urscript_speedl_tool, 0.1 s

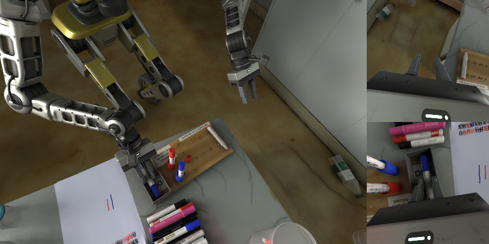R -88 640 187, 32 81 -49, -83 0 -55, 21. L 275 561 467, 38 77 -51, -80 0 -60, 34. Base. Camera 670, 4 85 53, 100 -4 0

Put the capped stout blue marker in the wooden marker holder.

speedl(in_tool([0.033, -0.002, -0.063, 0.00, 0.00, 0.00]), a=5) # right
rq_move(207) # right
speedl(in_tool([0.000, 0.000, 0.000, 0.00, 0.00, 0.00]), a=5) # left
rq_move(175) # left
set_base([0.000, 0.000, 0.00])
